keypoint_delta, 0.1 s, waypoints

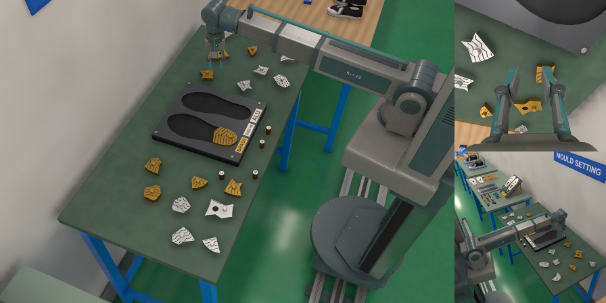R -50 1040 1225, 0 100 0, -100 0 -4, 33. Base. Camera 2009, 0 79 61, 100 1 0

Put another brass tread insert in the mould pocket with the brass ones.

R495508585500500502500500498 B500500500
